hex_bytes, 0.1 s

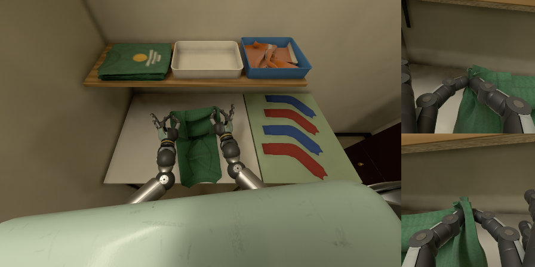R 88 559 470, -18 3 98, 98 0 18, 0, tips 0 -10 146, 23 78 145, 0 8 148, -23 77 145. L -154 561 432, -7 11 99, 100 -1 7, 0, tips 0 11 144, 23 -84 143, 0 -6 146, -23 -86 142. Base. Head -6 59. Camera 1595, 0 86 52, 100 0 0

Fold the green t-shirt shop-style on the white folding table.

84382E8997E6810800FFF80080080080080080080080080080080080085E7DD89780C81A7EDFFF800800800800800800800800800800800800800800800800800
